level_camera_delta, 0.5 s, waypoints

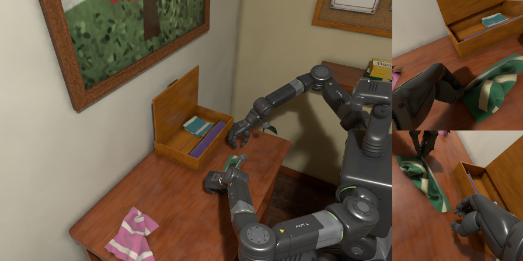R 214 924 1059, 4 100 2, -98 4 -19, 22, tips 15 29 124, 21 66 126, 4 67 125, -12 68 121, -28 70 109. L 97 953 824, 18 94 29, 86 -1 -50, 0, tips 15 -34 124, 21 -47 124, 4 -45 125, -13 -47 121, -28 -49 109. Camera 982, 0 62 78, 100 0 0

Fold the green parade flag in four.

R487506480501538502502t500498500i500500500m500500500r500500500l500500500 L500500500500500500500t502482494i499508497m501503499r500500500l500500500
